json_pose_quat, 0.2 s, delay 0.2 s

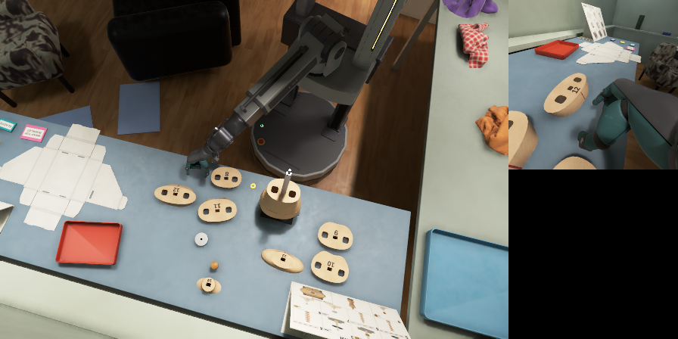R 689 -211 801, 47 19 -86, 40 -92 1, 35, tips 15 11 122, 15 85 122, 6 36 87, -8 31 79, -18 32 71. Base. Camera 974 251 2178, -29 -18 -94, -52 86 0
{"arm": {"position": [0.689, -0.211, 0.801], "rotation": [0.049, -0.945, -0.198, -0.257], "gripper": 0.035, "thumb": [0.015, 0.011, 0.122], "index": [0.015, 0.085, 0.122], "middle": [0.006, 0.036, 0.087], "ring": [-0.008, 0.031, 0.079], "little": [-0.018, 0.032, 0.071]}, "base": [0.000, 0.000, 0.000]}

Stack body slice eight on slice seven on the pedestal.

{"arm": {"gripper": 0.036, "thumb": [0.015, 0.010, 0.122], "index": [0.015, 0.085, 0.123], "ring": [-0.009, 0.031, 0.078]}, "base": [-0.045, 0.060, -0.002]}
